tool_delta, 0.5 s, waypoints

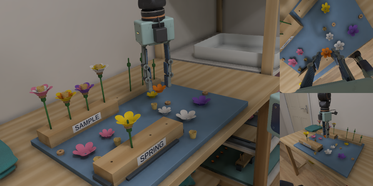R 23 312 789, 0 100 1, 94 0 34, 46. Base. Camera 470, -4 40 92, 99 10 0

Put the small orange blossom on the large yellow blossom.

R397390468500499502499 B500500500
